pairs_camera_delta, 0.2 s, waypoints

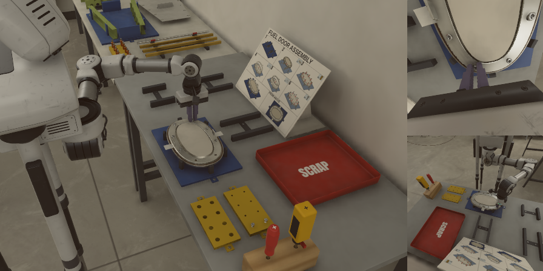R -43 -69 1501, 0 79 62, -92 24 -32, 10. Base. Camera 1788, 1 -79 -62

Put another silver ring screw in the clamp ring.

position x=+0 y=+0 z=+0 rotation rx=+0.4 ry=+0.8 rz=-0.3 grip=+3 | base forward=+0 left=+0 turn_left=+0.0
